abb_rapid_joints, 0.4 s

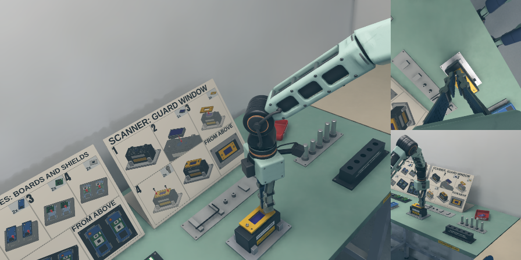R joints 37 35 53 111 144 -52 143, 477 38 97, 0 0 -100, -95 31 0, 7. Torso joints 363. Camera 27 461 793, 71 -41 -57, -59 -79 -16
MoveAbsJ [36.8,35.1,53.4,111.3,143.8,-52.0,143.4], vmax, fine, tool0;
g_MoveTo 6.7;
Set_torso [363.2];

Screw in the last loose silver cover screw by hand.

MoveAbsJ [37.0,35.3,53.6,111.4,143.4,-51.9,142.5], vmax, fine, tool0;
g_MoveTo 16.7;
